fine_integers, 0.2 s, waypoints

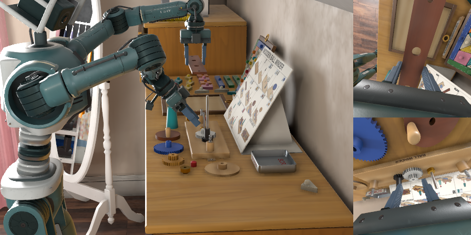R 494 75 1106, 65 -3 -76, 2 100 -2, 50. L 524 417 1231, -1 0 -100, 100 0 -1, 51. Base. Camera 333 -1755 1660, 5 96 -28, 100 -6 -1
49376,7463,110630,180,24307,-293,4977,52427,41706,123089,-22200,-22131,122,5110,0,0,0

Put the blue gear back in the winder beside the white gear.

45141,5851,111630,18,24353,-287,4977,52432,41692,123122,-22251,-22128,-65,4147,36,-66,-4
